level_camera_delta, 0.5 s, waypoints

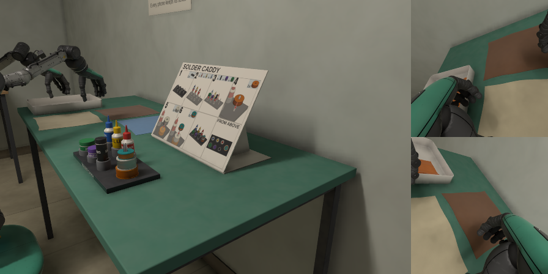R -493 219 1262, -1 100 8, 33 -8 94, 67, tips 15 6 124, 21 88 125, 4 88 125, -13 89 122, -27 87 110. L -665 219 1332, 16 99 -2, -46 6 -89, 67, tips 15 -5 125, 21 -88 125, 4 -88 125, -13 -89 122, -28 -91 109. Base. Camera 334, 0 30 95, 100 0 0

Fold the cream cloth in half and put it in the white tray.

R444548454500555506501t500500500i500500500m500500500r500500500l499504499 L489547528500548506501t500500500i500500500m500500500r500500500l499500500 B500500500
